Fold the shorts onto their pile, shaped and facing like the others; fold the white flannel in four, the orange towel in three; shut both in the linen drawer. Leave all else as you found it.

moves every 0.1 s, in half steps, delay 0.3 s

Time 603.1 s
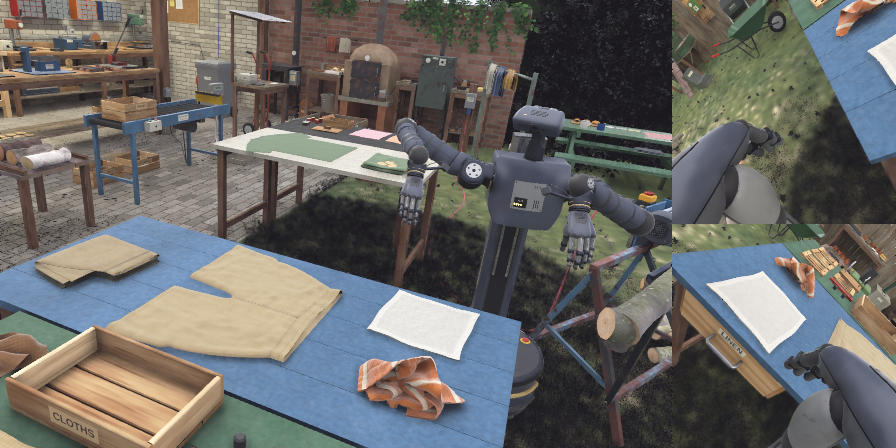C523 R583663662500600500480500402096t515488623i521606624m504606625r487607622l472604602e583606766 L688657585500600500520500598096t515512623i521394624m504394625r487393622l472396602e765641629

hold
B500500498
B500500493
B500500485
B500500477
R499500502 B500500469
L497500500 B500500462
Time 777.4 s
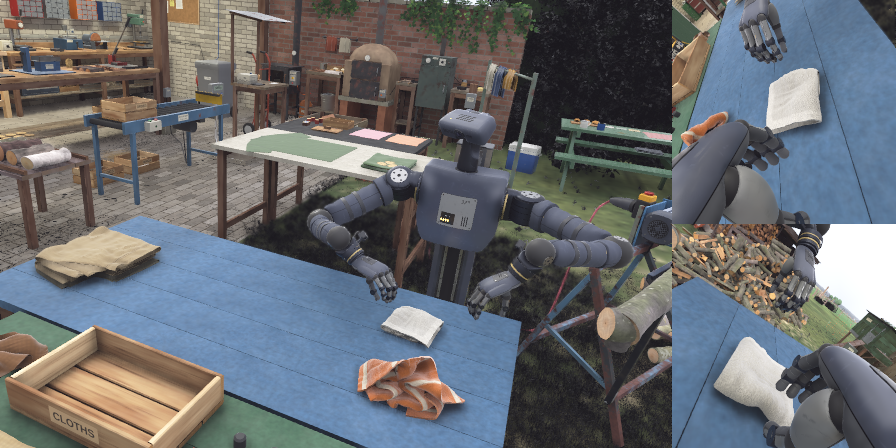C523 R551694570530593479574464444034t515522624i521572625m504572625r487572621l472574609e500678664 L619686542508600499599492489061t515491625i521416625m504415625r488416621l472413609e713644569

R502482533510528510500 L465530495498524496500
R507484532507528507500 L473530501498522496500
R512488532507530505500 L481532506500520497500
R514488532503530502500 L485528507500516497500
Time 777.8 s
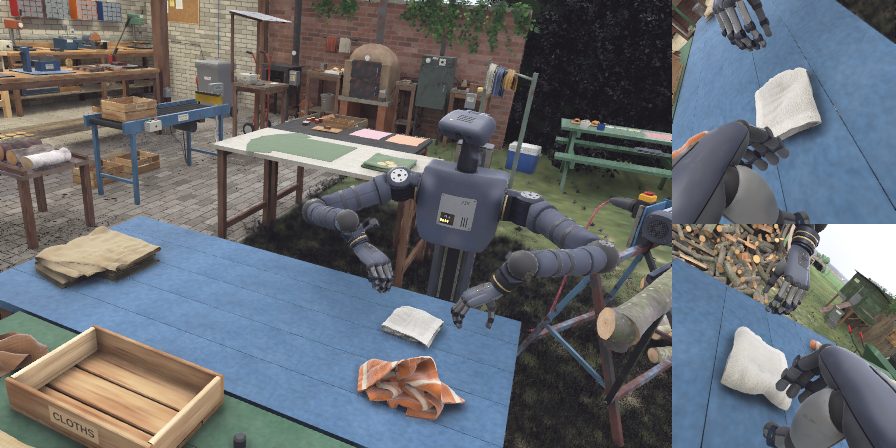C523 R549689577517597482563475427034t515522624i521572625m504572625r487572621l472574609e495670672 L610693539510599497595490471061t515491625i521416625m504415625r488416621l472413609e700647564

R518490534500530500500 L488526506498514499500
R516492536500530500500 L489524505498512499500
R514494532500526500500 L492522504498512499500
R512496525501520498500 L496518502500510500500
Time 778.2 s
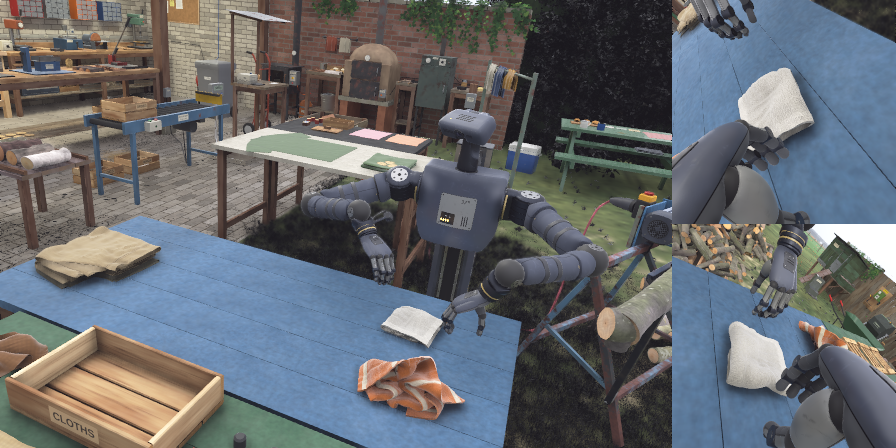C523 R550687583510598482549480415034t515522624i521572625m504572625r487572621l472574609e493666677 L606699540512599495590487459061t515491625i521416625m504415625r488416621l472413609e693649562

R511498520501516498500 L499512502500508500500
R506500512 L499506502
hold
hold
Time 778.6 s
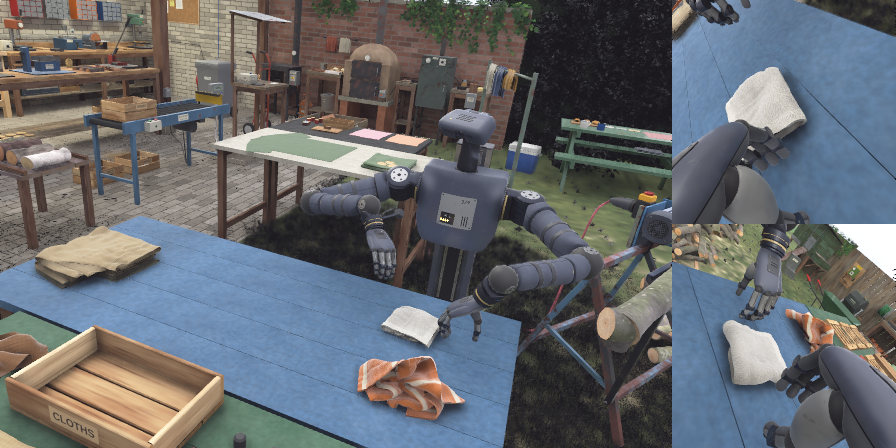C523 R554685591507598480530479407034t515522624i521572625m504572625r487572621l472574609e492665681 L605704541512599494586486451061t515491625i521416625m504415625r488416621l472413609e690652562

hold
L501500498t500508500i500491500m500491500r500491500l500493498
L501502498502500501500t500517500i500483500m500483500r500486500l500487495
L502504497t500520498i500483499m500480500r500483500l500484494
L504506498502502504500
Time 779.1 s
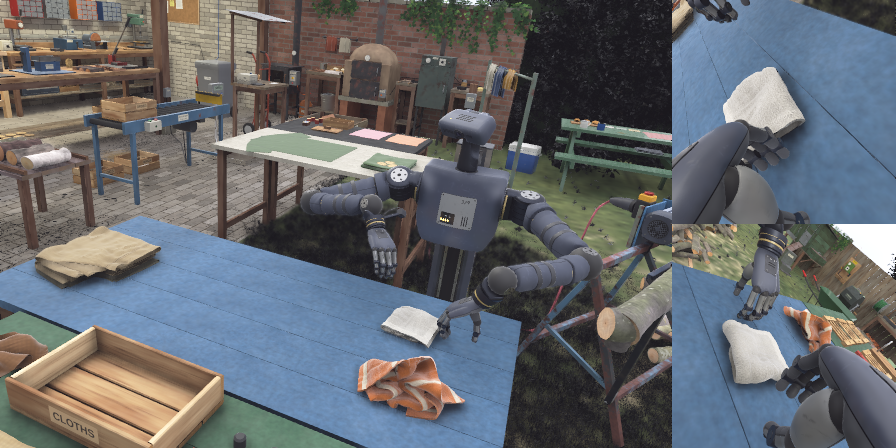C523 R554686592506598480528479406034t515522624i521572625m504572625r487572621l472574609e492665682 L604705541512599493585486450061t515491625i521416625m504415625r488415621l472413609e689652562

L505506496502502504500i500494499r500493500
L506506495502502504500r500495500
L503506495502502504500
L503508495504502505500
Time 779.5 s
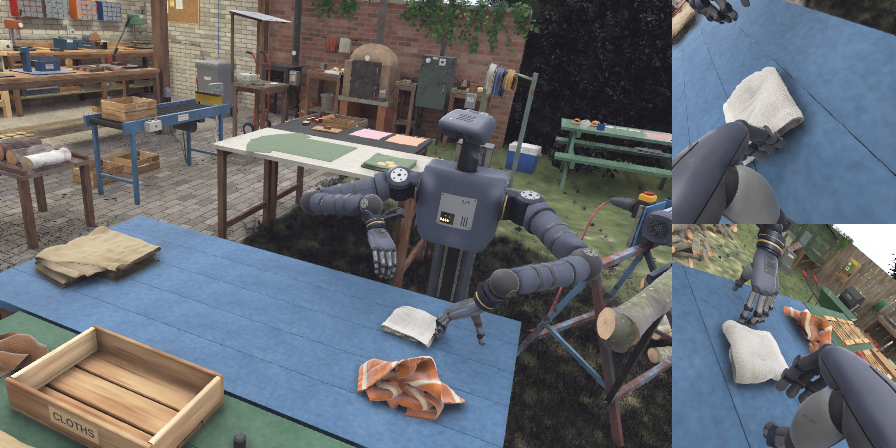C523 R554686591506598480528479406034t515522624i521572625m504572625r487572621l472574609e492665681 L605706540510599494585489449096t515511623i521398625m504395625r488398622l472397603e689653562

L505508496
L505508496502500504500
L505506496502502504500
L505506496502502504500
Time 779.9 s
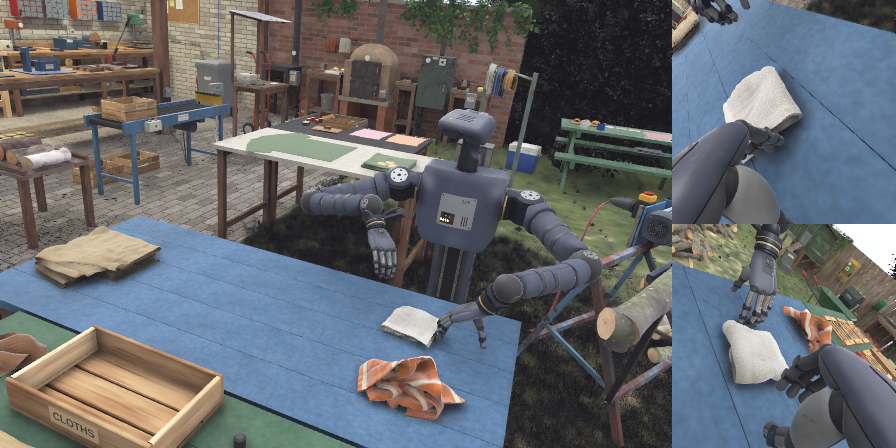C523 R554686591506598480528479406034t515522624i521572625m504572625r487572621l472574609e492665681 L606707539507600497585492447096t515512623i521394624m504394625r487393622l472396602e690655562

L502504497
L501502498500500503500
hold
hold
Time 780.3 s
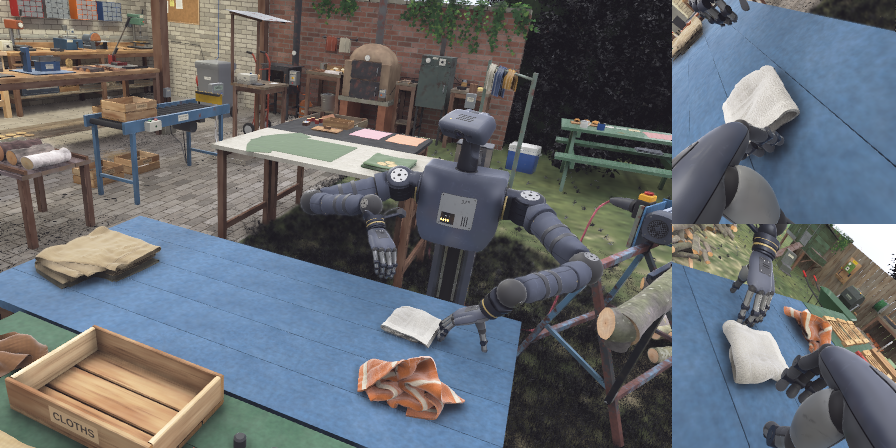C523 R554686591506598480528479406034t515522624i521572625m504572625r487572621l472574609e492665681 L606708539504600498584495447096t515512623i521394624m504394625r487393622l472396602e691656563

L496500502
L495500504
L491500506
L489500509
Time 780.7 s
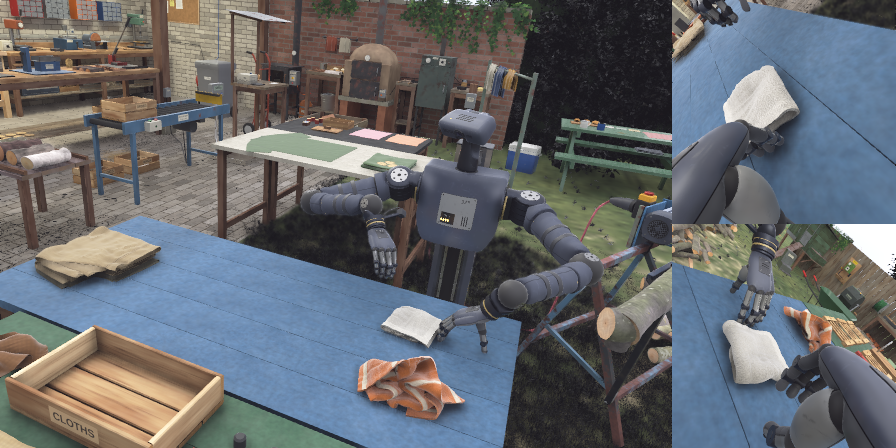C523 R554686591506598480528479406034t515522624i521572625m504572625r487572621l472574609e492665681 L607709539503600498584496447096t515512623i521394624m504394625r487393622l472396602e691657563

L486500510
L486500510
L483502510
L485502511502500501500
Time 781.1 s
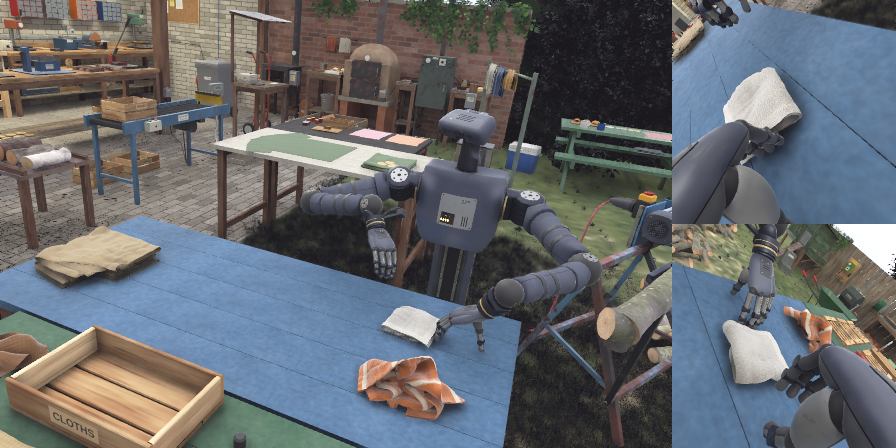C523 R554686591506598480528479406034t515522624i521572625m504572625r487572621l472574609e492665681 L604709540503600498584496447096t515512623i521394624m504394625r487393622l472396602e690657563

L486500510
L488498506
L491500506
L494500505
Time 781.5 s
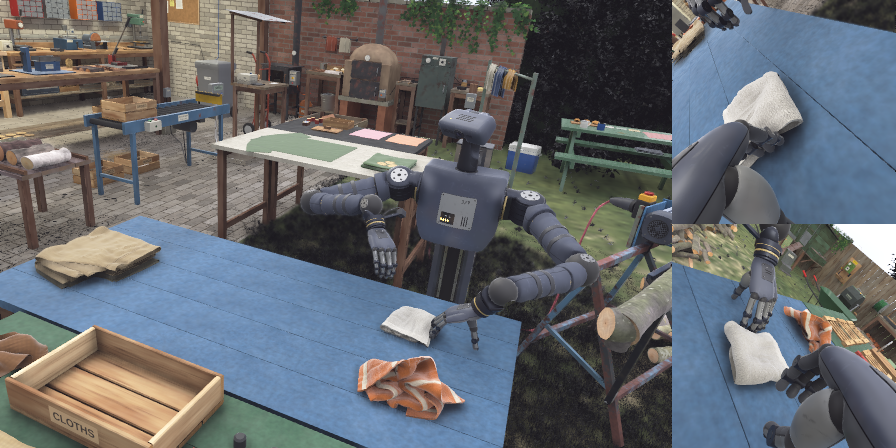C523 R554686591506598480528479406034t515522624i521572625m504572625r487572621l472574609e492665681 L601709542503600498584497447096t515512623i521394624m504394625r488393622l472396602e688658562

L495500504
hold
L500500500
hold
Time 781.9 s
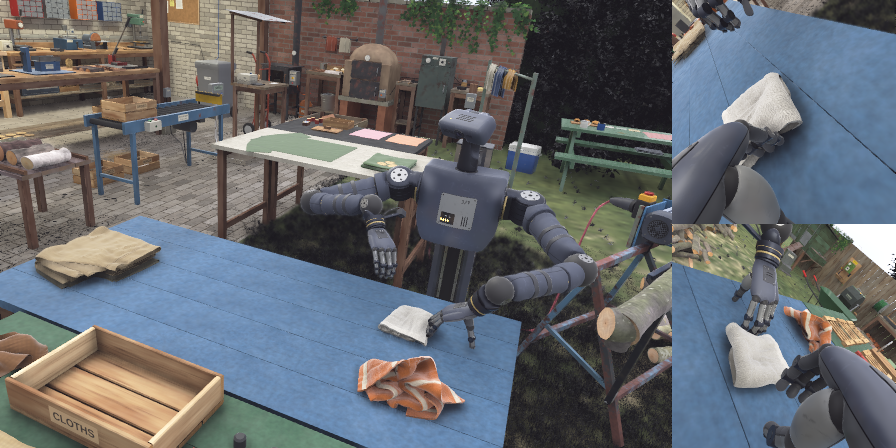C523 R554686591506598480528479406034t515522624i521572625m504572625r487572621l472574609e492665681 L599709543503600499584497447096t515512623i521394624m504394625r488393622l472396602e687658562

hold
L511494495500502503500t500496501i500504501m500502500r500502500l500501500
L518488491504502505500t500484502i500513501m500510500r500510500l500507504
L526486487504500508500t500483502i500515501m500512500r500512500l500508504
L527484485506500509500t500486501i500512500m500512500r500512500
L518484491506500512500t500490500i500511500m500512500r500512500l500507503
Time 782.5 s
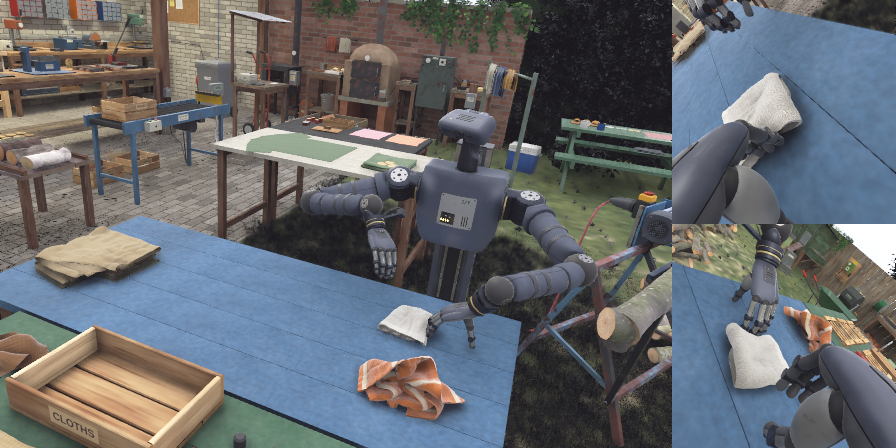C523 R554686591506598480528479406034t515522624i521572625m504572625r487572621l472574609e492665681 L600709543502600499584498446096t515512623i521395625m504394625r488394622l472396602e688658562

L507486497510500514500t500490500i500511500m500512500r500512500l500510503e515500503
L499488502510500514500t500488500i500511500m500512500r500512500l500517502e512502504
L496488502510500514500t500490500i500511500m500512500r500512500l500516501
L495490504511500515500t500491500i500505500m500511500r500511500l500511500
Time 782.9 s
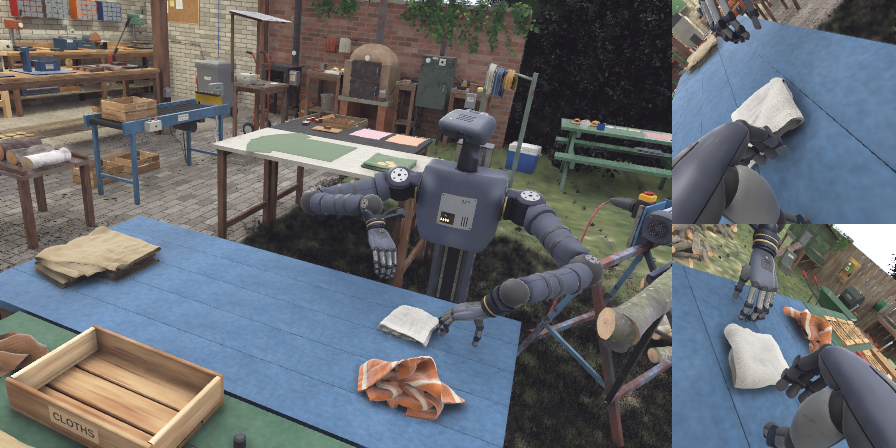C523 R554686591506598480528479406034t515522624i521572625m504572625r487572621l472574609e492665681 L604705541495600503584506446069t515494625i521412626m504409625r488409622l472405607e693659563

L495490504510500517500t500498500i500505500m500505500r500505500
L494492505509500516500t500497500m500504500r500503500
L494494508510500514500t501492498i500507499m500502499
L492496509510500514500t500498500i500501500m500501500
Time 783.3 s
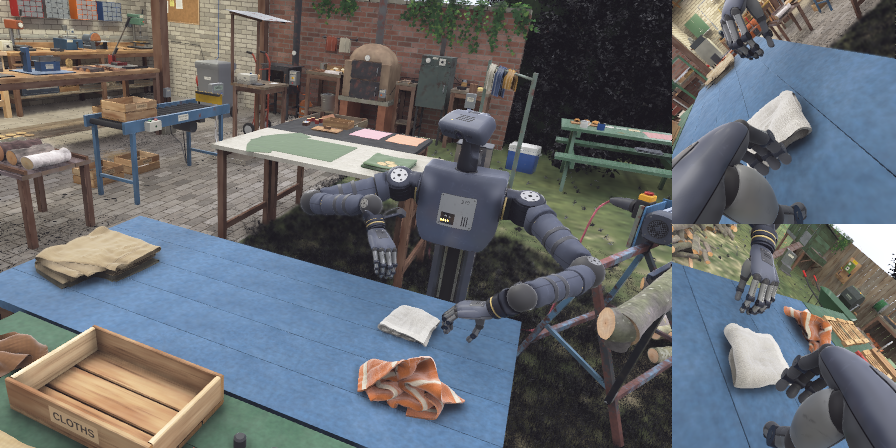C523 R554686592506598480528479406034t515522624i521572625m504572625r487572621l472574609e492665681 L603703541484598511583519447042t515482625i521425626m504424625r488424622l472423609e694660564

L492498509510500514500
L493498507510500517500
L493502507510500517500
L493504507510500514500
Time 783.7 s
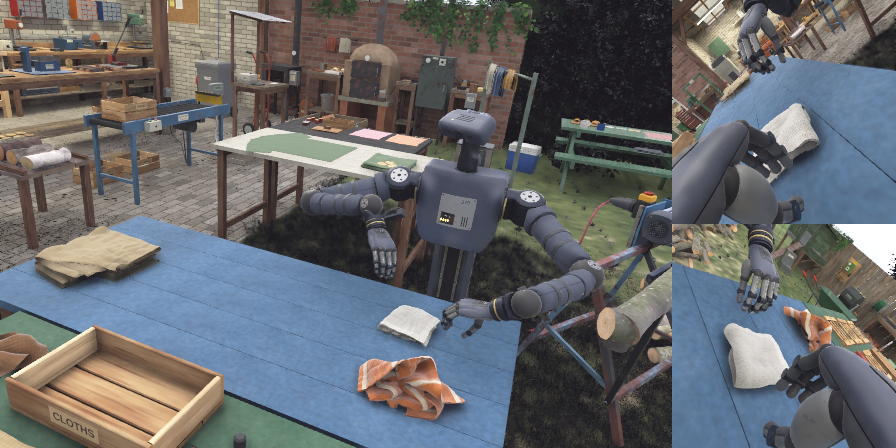C523 R554686592506598480528479406034t515522624i521572625m504572625r487572621l472574609e492665681 L602701543474595516580531448033t515476624i521430625m504428625r488427622l472425609e695664565

L492504509510500514500
L490506510510500514500
L490508510509500516500
L490510510510500517500
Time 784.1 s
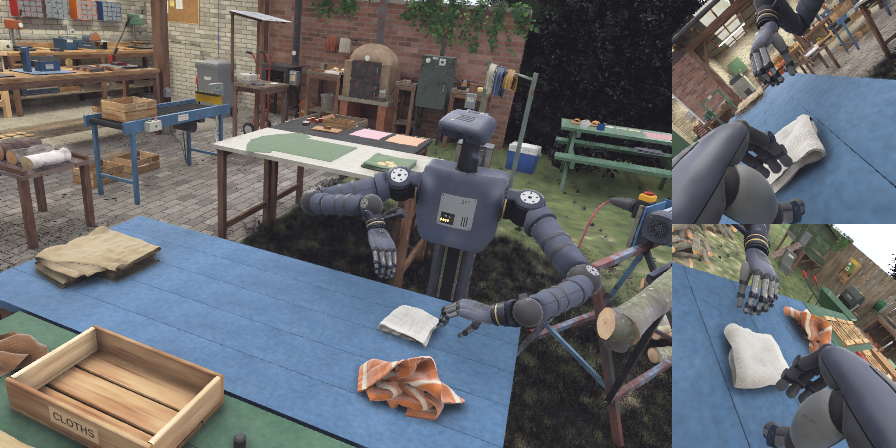C523 R554686591506598480528479406034t515522624i521572625m504572625r487572621l472574609e492665681 L599701545462589524575545452036t515479625i521428626m504427625r488427622l472425609e695668567

L489512512511500515500
L489510512510500514500
L490510510506500512500e495514507
L493510507506500509500
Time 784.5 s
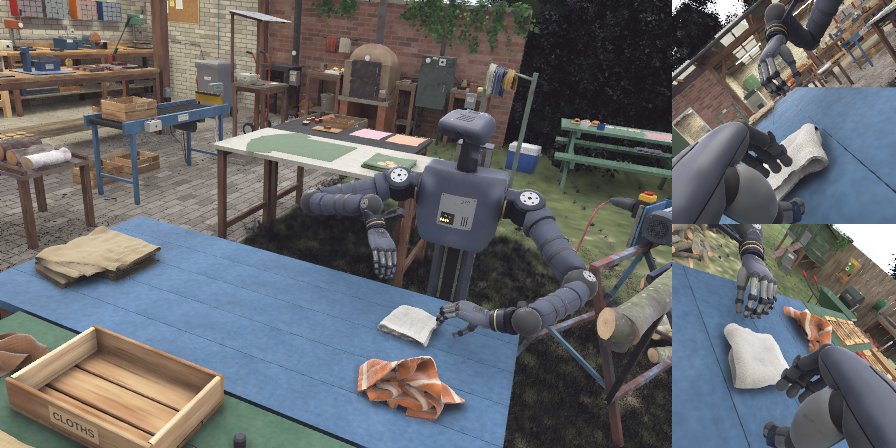C523 R554686591506598480528479406034t515522624i521572625m504572625r487572621l472574609e492665681 L597703547452582530569557455036t515479625i521428626m504427625r488427622l472425609e695674569

L494508505504500508500
R500500500 L497504505
hold
hold
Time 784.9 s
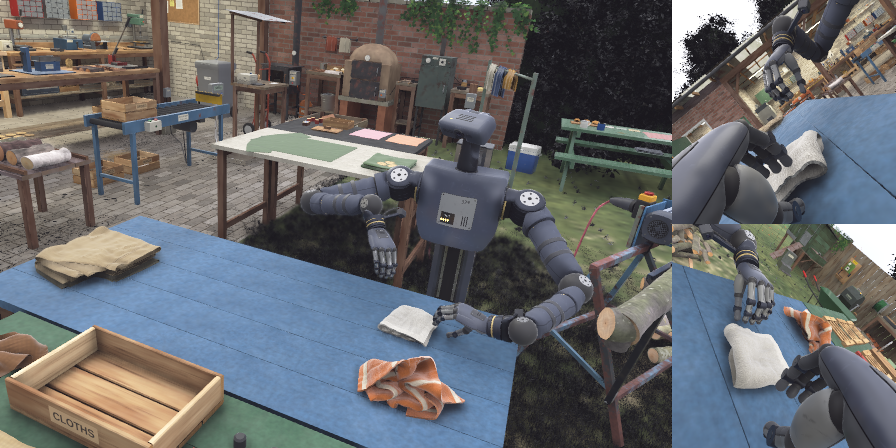C523 R554685591506598480528479406034t515522624i521572625m504572625r487572621l472574609e492665681 L595704549446577534564564458036t515479625i521428626m504427625r488427622l472425609e693678570

hold
L496502502
L492504504
L489506509
L486506510
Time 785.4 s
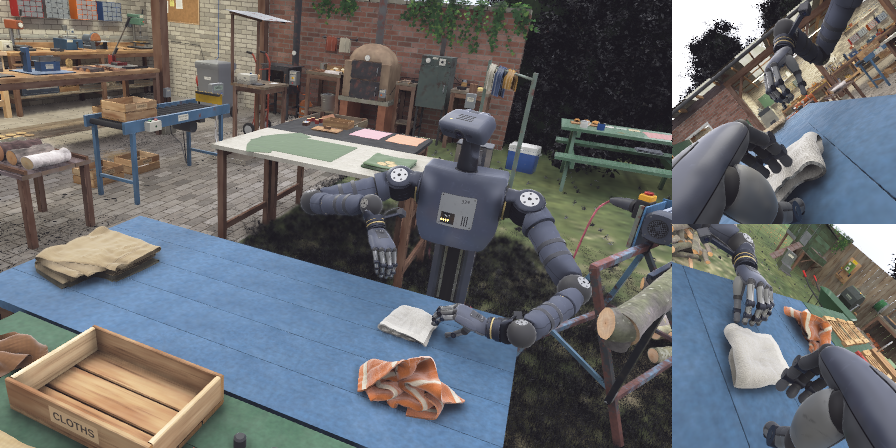C523 R554686591506598480528479406034t515522624i521572625m504572625r487572621l472574609e492665681 L594705550443574535562567459036t515479625i521428626m504427625r488427622l472425609e693679571

L482502512
L481502513
L480502515
L481500513t500502499
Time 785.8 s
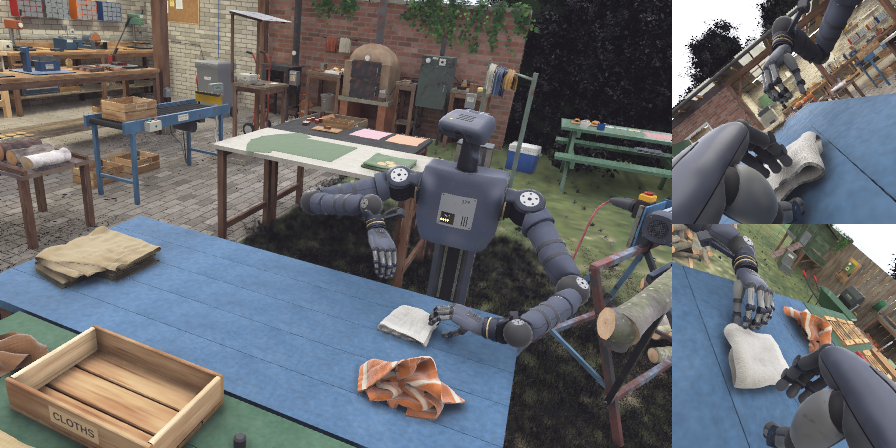C523 R554685591506598480528479406034t515522624i521572625m504572625r487572621l472574609e492665681 L592706551444575535562567459035t515478625i521428626m504427625r488427622l472425609e692680571

L482500512
L483500510
L486500510
L489500509
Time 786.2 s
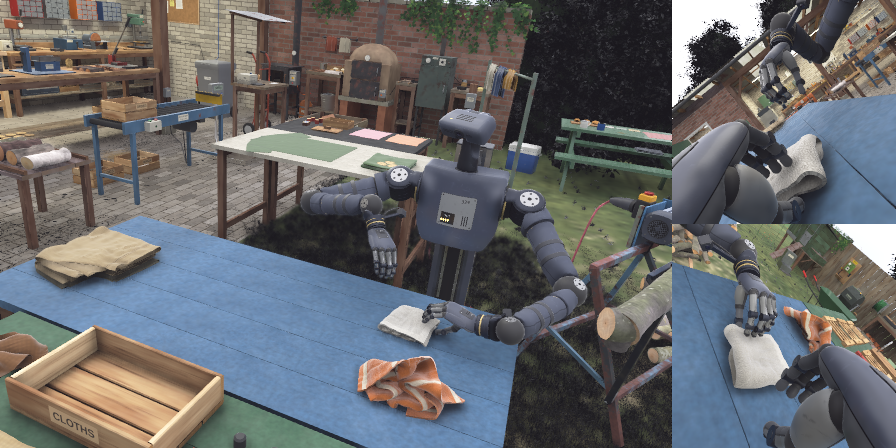C523 R554685591506598480528479406034t515522624i521572625m504572625r487572621l472574609e492665681 L588706554444575535562567459035t515477625i521428626m504427625r488427622l472425609e690681571

hold
Lt500501501
hold
hold
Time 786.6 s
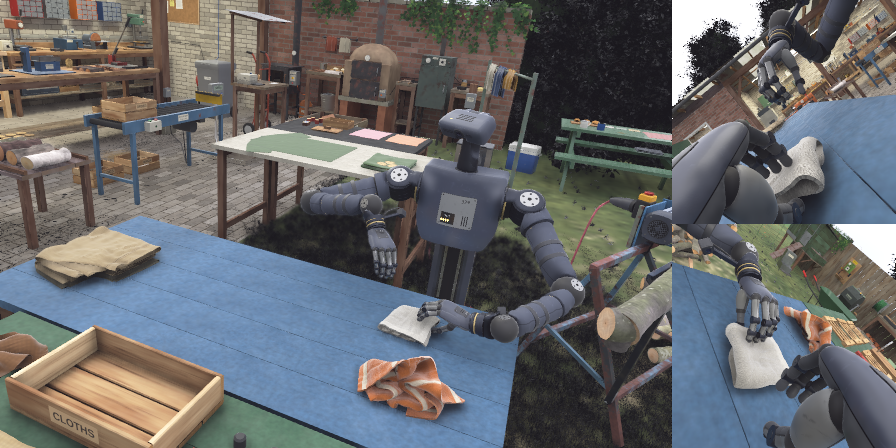C523 R554686591506598480528479406034t515522624i521572625m504572625r487572621l472574609e492665681 L585706556444575535563567459036t515479624i521428626m504427625r488427622l472425609e689681571

Lt500498501i500505500m500504500r500504500l500504500
Lt500496500i500506500m500505500r500505500l500505500
Lt500495500i500506500m500505500r500505500l500505500
Lt500494500i500506500m500505500r500505500l500505500
Lt500495500i500506500m500505500r500505500l500505500
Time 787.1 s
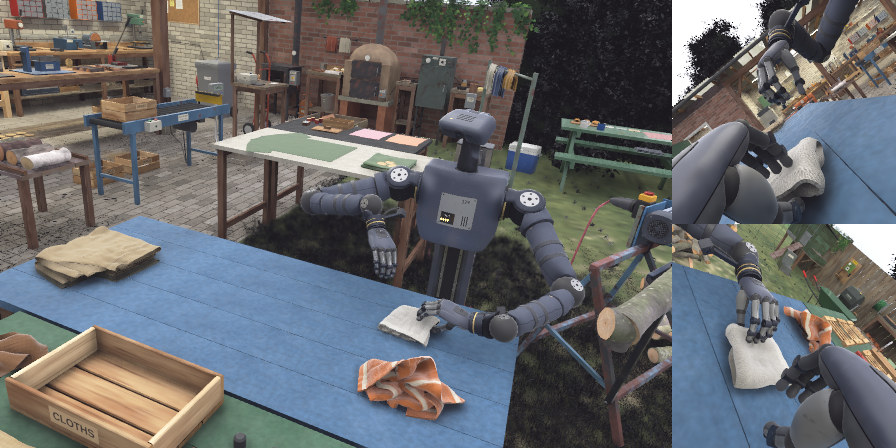C523 R554686591506598480528479406034t515522624i521572625m504572625r487572621l472574609e492665681 L584706556444575535563567459033t515478625i521430626m504429625r488429622l472427609e689681571

L500500500t500495500i500506500m500505500r500505500l500505500
Lt500495500i500507500m500505500r500505500l500505500
Lt500494500i500507500m500505500r500505500l501505500
Lt500494500i500508500m500505500r500505500l501505500
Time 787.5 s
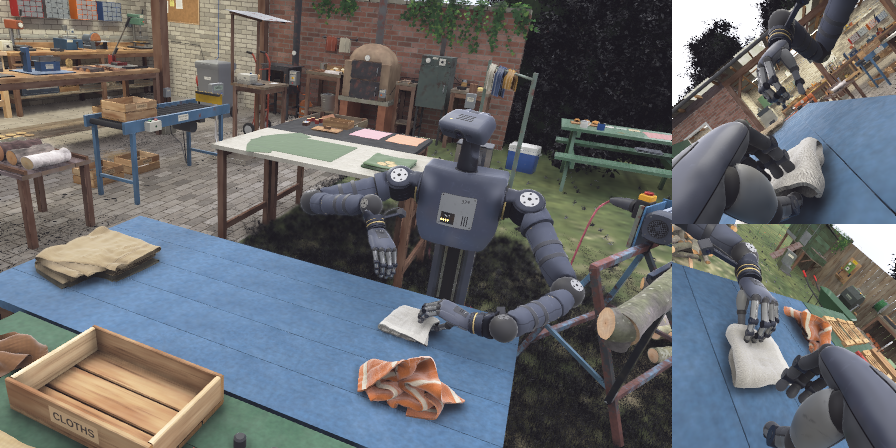C523 R554686591506598480528479406034t515522624i521572625m504572625r487572621l472574609e492665681 L584706557444575535563567459022t515472625i521436626m504435625r488434622l472432609e689681571

Lt500493500i500509499m500506500r500505500l500505500
Lt500492499i500511498m500506499r500505500l500505500
Lt500496499i499511497m500507499r500506500l500505500
Li499506498m500507499r500506500l500505500
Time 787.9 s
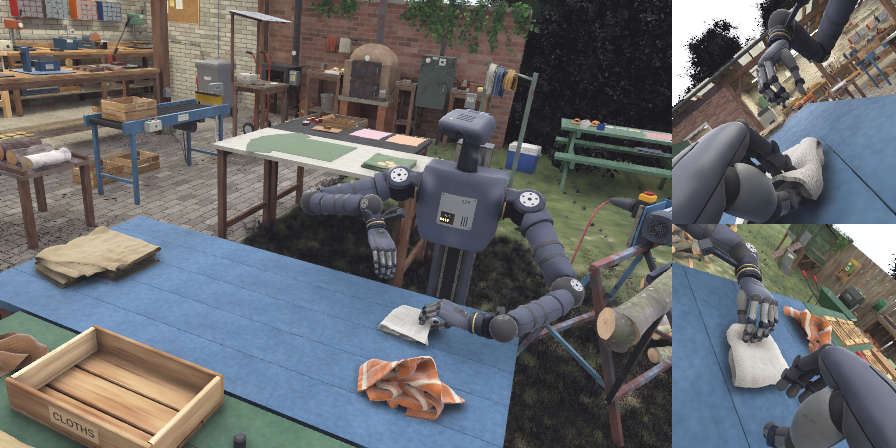C523 R554686591506598480528479406034t515522624i521572625m504572625r487572621l472574609e492665681 L584706556444575535562567459012t515468625i522442627m504440626r488441622l473439609e689682571

Lm500507499r500506500l500505500
Lm500507499r500506499l500505500
Lm500508499r500505499l500505500
Lt501484496i499508497m501504497
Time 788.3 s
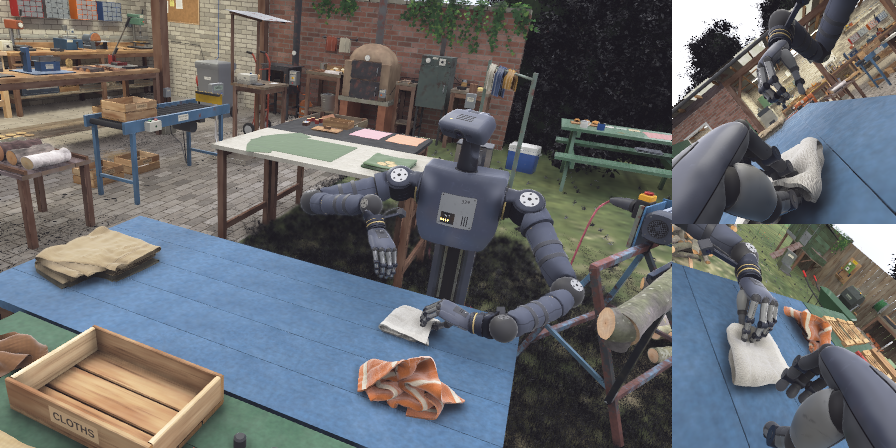C523 R554686591506598480528479406034t515522624i521572625m504572625r487572621l472574609e492665681 L584706557443574535562567459009t515470626i522447626m504445626r488447622l472446609e689682571

Lt503467488i498517493m501508495
Lt506454477i497524488m501512492
Lt506452474i497526486m501514492
hold
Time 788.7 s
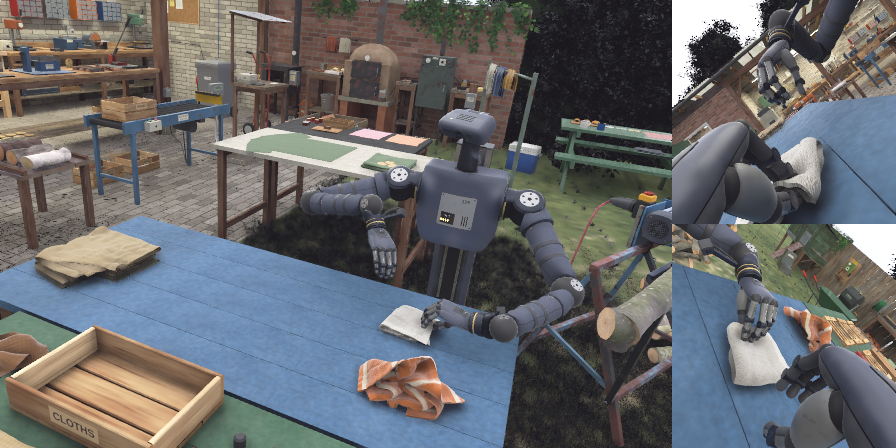C523 R554686591506598480528479406034t515522624i521572625m504572625r487572621l472574609e492665681 L584706557443574535562567459007t515471626i521449626m503448627r487452622l472451609e689682571

Li496527486
hold
hold
hold
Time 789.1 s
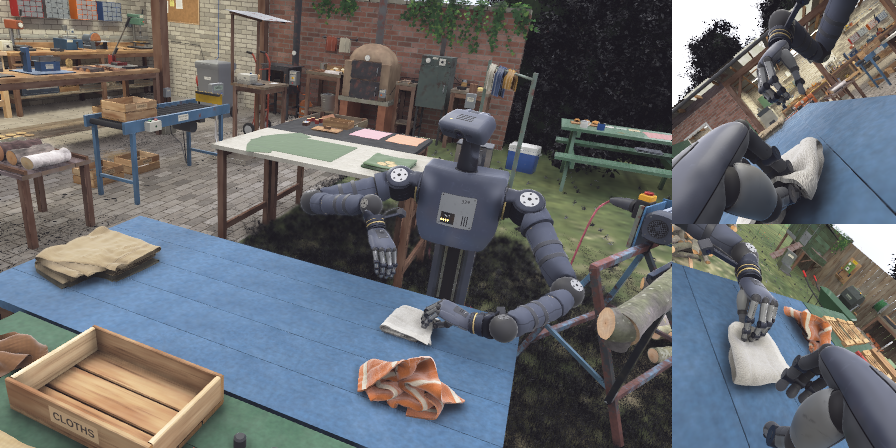C523 R554686591506598480528479406034t515522624i521572625m504572625r487572621l472574609e492665681 L584706556443574535562567459002t515465625i521448626m504448626r487452622l472451609e689682571

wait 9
L499494502
L499488502
L497484500e502488494
L496480502e503486492
L493476503
L492476504
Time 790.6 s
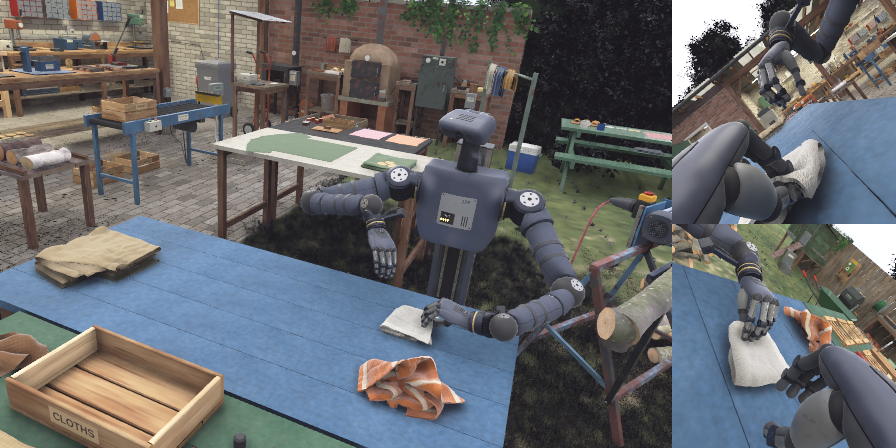C523 R554686591506598480528479406034t515522624i521572625m504572625r487572621l472574609e492665681 L584705557443574536562567459002t516465625i522448626m505448626r487452622l472451609e689681571

L491478506
L488480506
L487480508
L484482509
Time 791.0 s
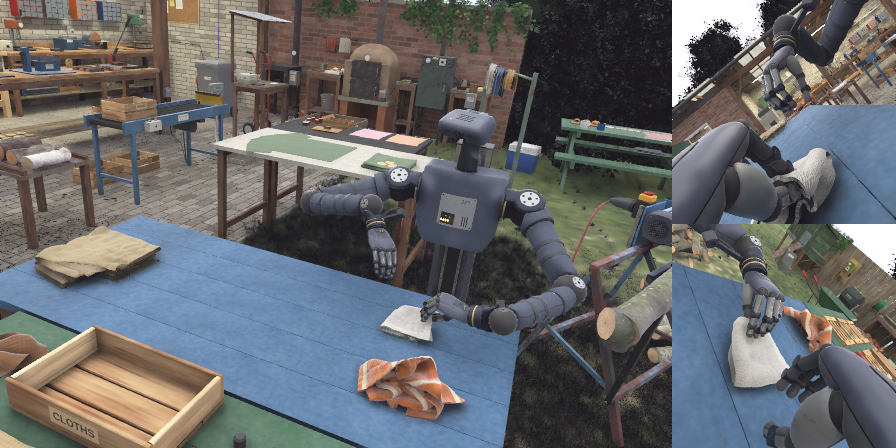C523 R554686591506598480528479406034t515522624i521572625m504572625r487572621l472574609e492665681 L583700557444574535562567459002t516465625i522447626m505448626r487452622l472451609e689679570

L482484512
L481486513
L482488512
L482492512
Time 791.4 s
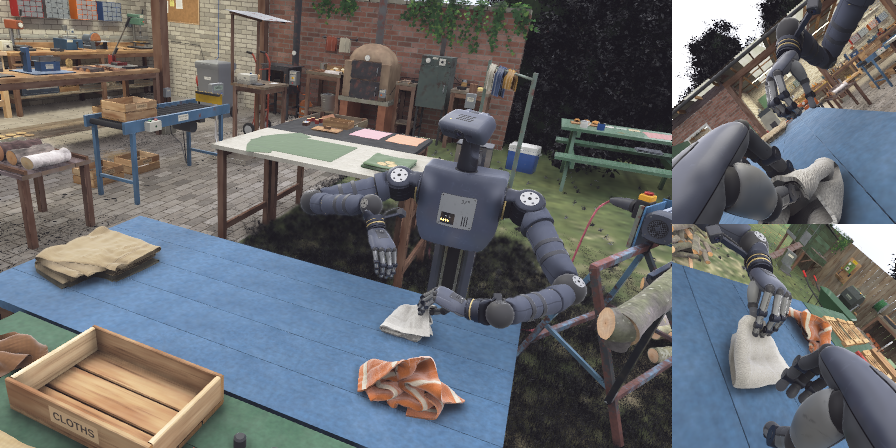C523 R554686591506598480528479406034t515522624i521572625m504572625r487572621l472574609e492665681 L580696559444575535563567459002t516465625i522447626m505448626r487452622l472451609e688678569

L484494509
L487496508
hold
L499498502
